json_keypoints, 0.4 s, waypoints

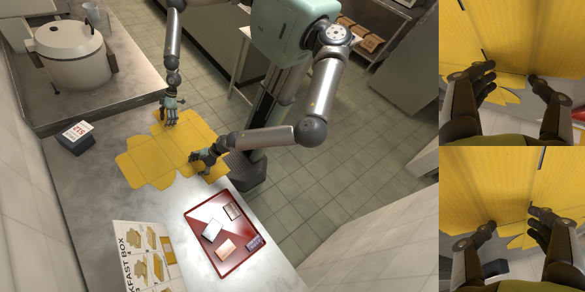R 552 -162 830, 37 27 -89, -12 96 24, 55, tips 0 -37 145, 23 36 146, 0 36 146, -23 36 146. L 546 167 827, 37 -25 -90, 10 97 -23, 57, tips 0 39 145, 23 -36 147, 0 -36 147, -23 -36 147. Base. Camera 868 598 1780, -42 -41 -81, -82 55 15
{"right": {"points": [507.8, -193.7, 937.3, 556.3, -197.8, 821.3, 547.0, -125.5, 839.2], "thumb": [0.0, -36.9, 144.9], "index": [23.0, 35.9, 146.4], "middle": [0.0, 35.9, 146.4], "ring": [-23.0, 35.9, 146.4]}, "left": {"points": [501.6, 196.5, 934.9, 549.3, 203.6, 818.5, 541.9, 129.5, 836.1], "thumb": [0.0, 38.6, 144.9], "index": [23.0, -36.1, 146.5], "middle": [0.0, -35.7, 146.5], "ring": [-23.0, -35.9, 146.6]}, "base": [0.0, 0.0, 0.000]}

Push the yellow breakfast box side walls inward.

{"right": {"points": [521.6, -229.0, 948.9, 567.9, -215.6, 832.2, 556.2, -144.1, 862.1], "thumb": [0.0, -39.4, 145.2], "index": [23.0, 36.2, 146.4], "middle": [0.0, 36.2, 146.4], "ring": [-23.0, 36.2, 146.4]}, "left": {"points": [493.6, 194.3, 955.5, 539.6, 200.1, 838.3, 531.0, 125.7, 856.6], "thumb": [0.0, 38.7, 145.5], "index": [23.0, -35.4, 146.9], "middle": [0.0, -35.2, 146.8], "ring": [-23.0, -36.3, 146.7]}}
